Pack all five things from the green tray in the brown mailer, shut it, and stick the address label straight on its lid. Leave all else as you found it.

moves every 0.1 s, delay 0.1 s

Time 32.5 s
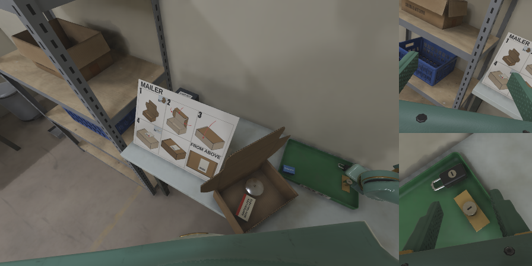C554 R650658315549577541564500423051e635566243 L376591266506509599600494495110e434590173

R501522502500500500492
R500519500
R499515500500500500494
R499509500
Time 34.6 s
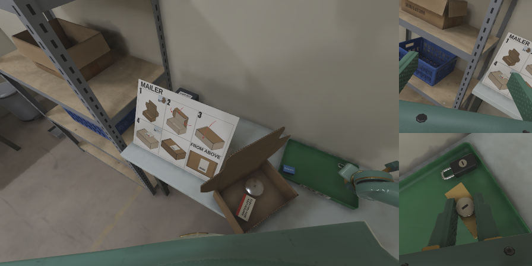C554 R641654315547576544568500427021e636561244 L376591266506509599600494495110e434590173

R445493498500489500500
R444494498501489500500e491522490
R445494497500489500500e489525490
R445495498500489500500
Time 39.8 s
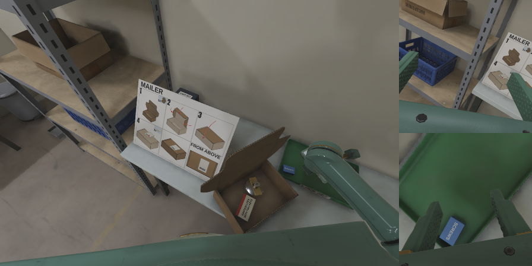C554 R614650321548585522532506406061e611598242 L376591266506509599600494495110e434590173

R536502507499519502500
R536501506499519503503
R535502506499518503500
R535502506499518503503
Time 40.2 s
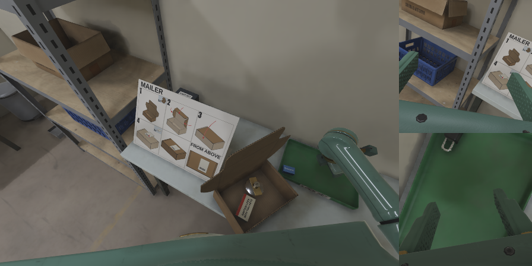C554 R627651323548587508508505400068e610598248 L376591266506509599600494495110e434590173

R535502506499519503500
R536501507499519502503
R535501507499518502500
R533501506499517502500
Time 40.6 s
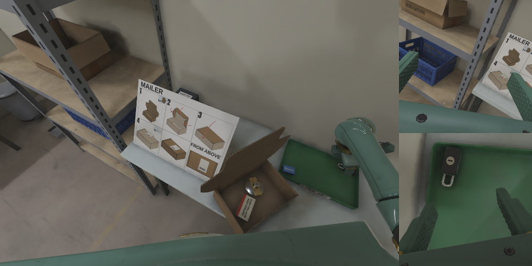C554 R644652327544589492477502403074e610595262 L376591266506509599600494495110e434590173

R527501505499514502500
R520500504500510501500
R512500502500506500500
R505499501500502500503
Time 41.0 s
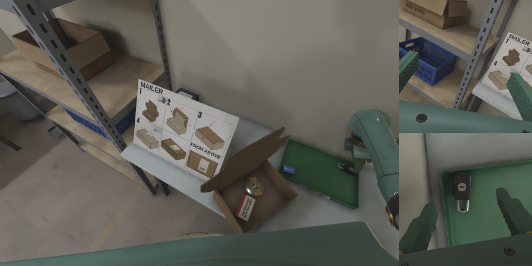C554 R653653328539591483460500408074e610591270 L376591266506509599600494495110e434590173

hold
hold
hold
hold
R504506497500502499492
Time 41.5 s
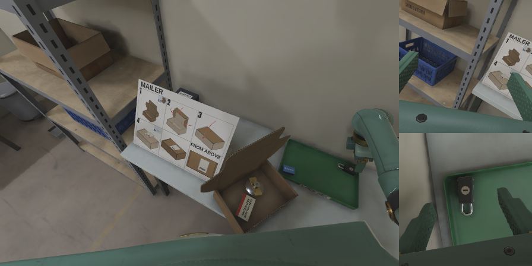C554 R655653329538591482459500409077e610591271 L376591266506509599600494495110e434590173

R507514495500503500500
R509521494500504500492
R510524493500504500500
R507525495500503500492
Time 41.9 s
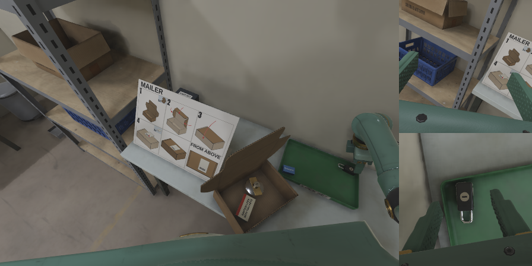C554 R658659327538590480454500411060e609589274 L376591266506509599600494495110e434590173

R503523498501502500500
R501519499501501499494
R500516499
R500509500
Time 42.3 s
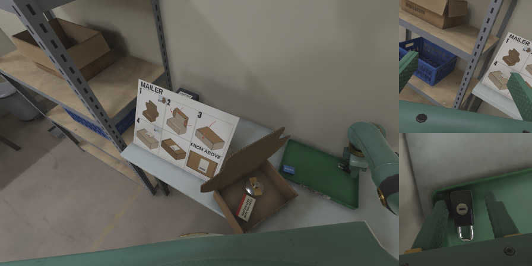C554 R659669325538590480452500412046e607588280 L376591266506509599600494495110e434590173

hold
hold
R500500500500500500492
hold
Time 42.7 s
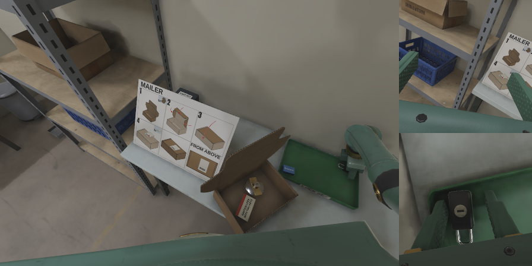C554 R659670325538590480452501412046e606588280 L376591266506509599600494495110e434590173

R500499500500500500492
R500499500
R500500500500500500492
R500500500
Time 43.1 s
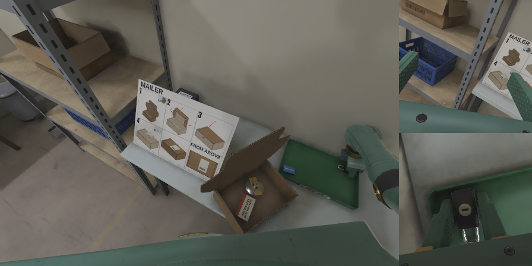C554 R659670325538590480452501412030e607588280 L376591266506509599600494495110e434590173

R500500500500500500492
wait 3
R499490500
R496478500500499501500
R488468497500497502500
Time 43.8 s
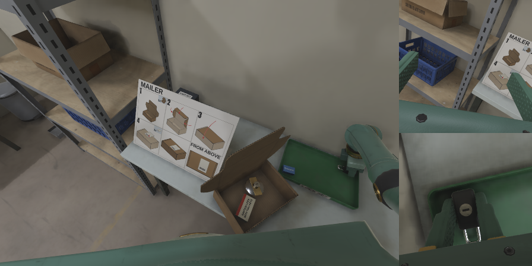C554 R659667325538590480452501412026e608589276 L376591266506509599600494495110e434590172

R478463493500494502500
R465469488499490502500
R455480485499488503500
R448489483499487504500e486521466
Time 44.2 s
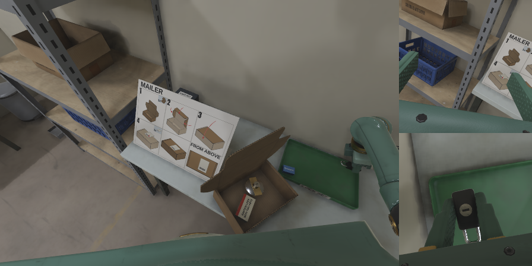C554 R648654322537591485462500407026e609596259 L376591266506509599600494495110e434590173

R446493483499486504500
R446496483499486503500
R446496483499486503500
R445496483499486504500
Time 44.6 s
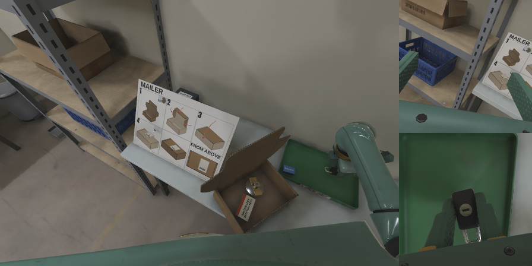C554 R628651316536593491479499402026e604602249 L376591266506509599600494495110e434590173

R445495483499486504500
R445495483499486504500
R445496483499486503500
R444496483499486504500e477509483
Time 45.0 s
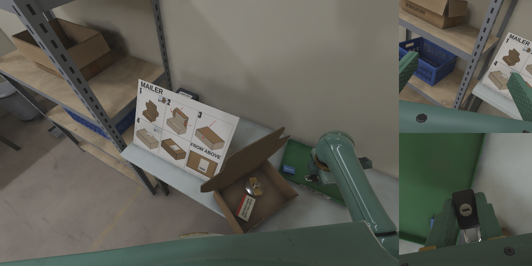C554 R606649309532595498499498400026e597606240 L376591266506509599600494495110e434590173

R444496483500486504500e476509484
R444495483500486504500e477507486
R444495483500486503500
R444495483499486503500
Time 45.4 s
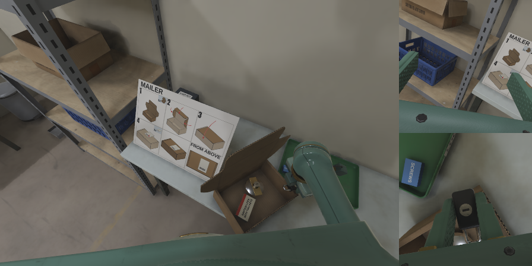C554 R579647301527596504522498403026e586610231 L376591266506509599600494495110e434590173

R445496483499486504500
R445496483500486504500
R447498484500486504500
R458512487499489503500
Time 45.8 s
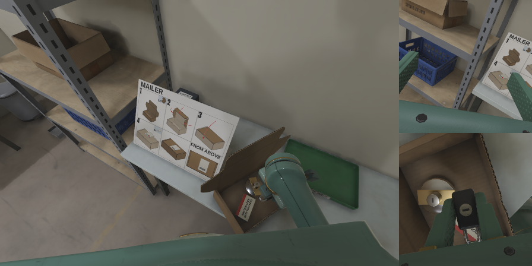C554 R559645295522597509540499408026e579611229 L376591266506509599600494495110e434590173

R472527491499493502500
R487535496
R497533499
R499527499
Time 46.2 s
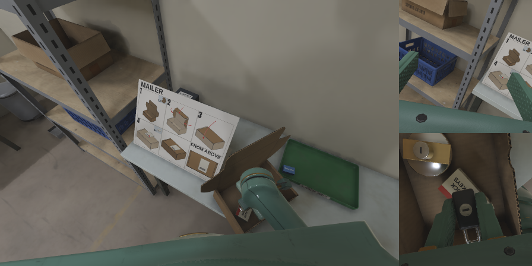C554 R545656291519598510550499413026e583611232 L376591266506509599600494495110e434590173

R498520498
R498511499
hold
hold
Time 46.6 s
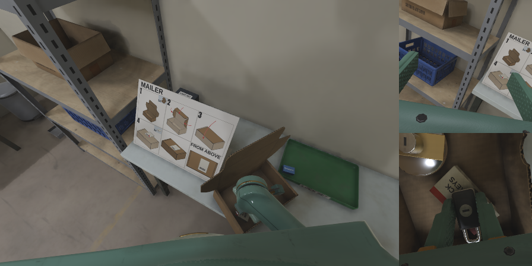C554 R545663291519598511550500414026e585611233 L376591267506509599600494495110e434590173

R501503500
R500500500500500500500
hold
hold
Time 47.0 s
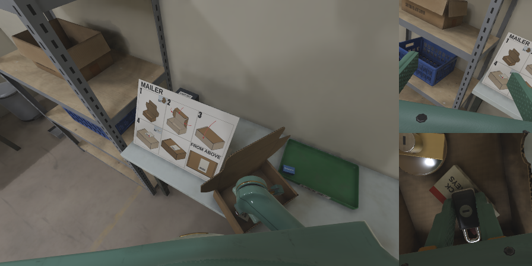C554 R544663290519598511550500414026e585611233 L376591266506509599600494495110e434590173

hold
R501500500500500500513
hold
hold
hold
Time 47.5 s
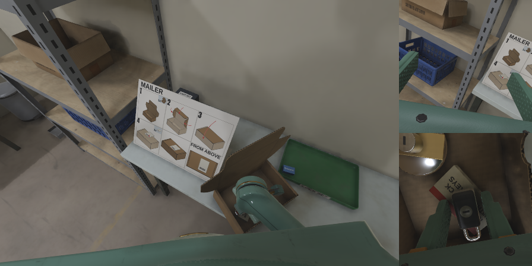C554 R545663290518598511550500414039e585610233 L376591266506509599600494495110e434590173

hold
R500494500
R501485500500500501500
R503473501
R507461502500502501506
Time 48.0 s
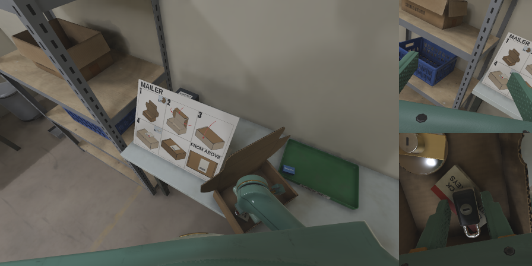C554 R545658290518598511550500414039e584611231 L376591266506509599600494495110e434590173

R520463504500507502500
R536474507499513503508
R546484510499516503500
R549489512499517504506
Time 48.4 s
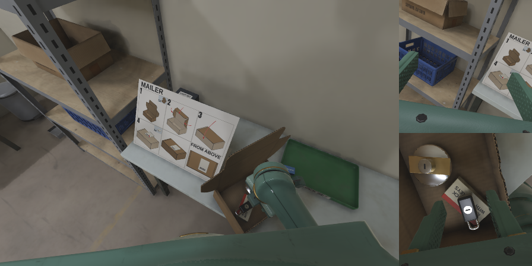C554 R556645292515599508538502408051e580611226 L376591266506509599600494495110e434590173

R547494516500518504500
R542498520500518504506
R538502527499518504500
R533507532499518504505
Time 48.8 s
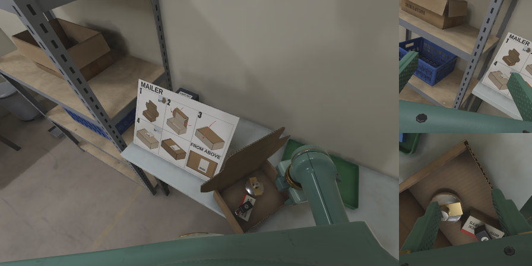C554 R574643300510599504513503401063e581612232 L376591266506509599600494495110e434590173

R529511537500518504500
R525514541500518504506e504500538
R523515542500518503500e503498539
R521515541500517503500
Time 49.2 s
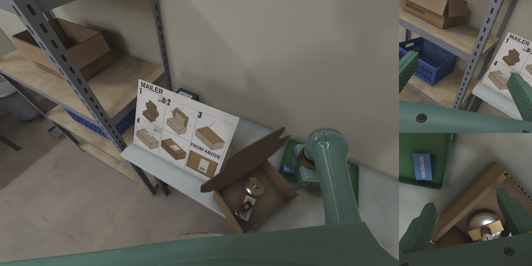C554 R585648313504600501490501400073e582612244 L376591266506509599600494495110e434590173

R517512535501513503500
R513508525501509502500
R508504514501506500500
R503501506501503500503
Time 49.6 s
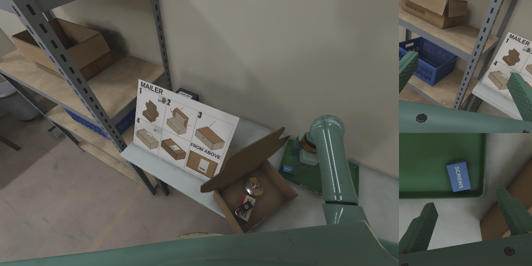C554 R592654328499600500471499404073e584610257 L376591266506509599600494495110e434590173

R500500501
hold
hold
hold
